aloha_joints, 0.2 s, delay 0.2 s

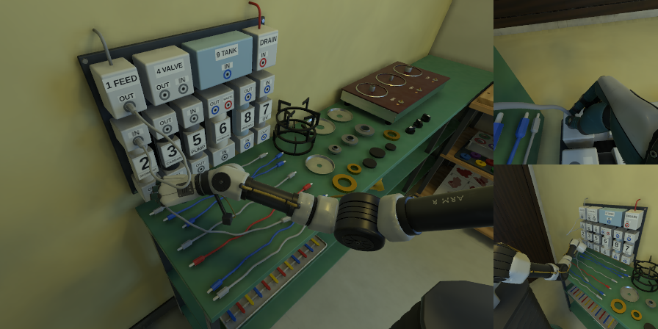R joints 37 14 62 51 -32 -88, 723 -318 899, 73 -28 -62, 57 74 35, 0, tips 16 35 126, 17 52 126, 7 43 73, -10 41 64, -22 39 58. Torso joints 374. Base. Camera 389 118 1481, 15 -73 -67, -98 -21 1
[0.638, 0.246, 1.078, 0.890, -0.554, -1.542, 0.00, 0.016, 0.035, 0.126, 0.017, 0.052, 0.126, 0.007, 0.043, 0.073, -0.010, 0.041, 0.064, -0.022, 0.039, 0.058, 0.374, 0.000, 0.000, 0.000]

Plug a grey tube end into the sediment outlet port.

[0.687, 0.262, 1.005, 0.940, -0.536, -1.611, 0.01, 0.015, 0.050, 0.122, 0.017, 0.043, 0.122, 0.007, 0.043, 0.072, -0.010, 0.041, 0.064, -0.021, 0.039, 0.057, 0.374, 0.000, 0.000, 0.000]
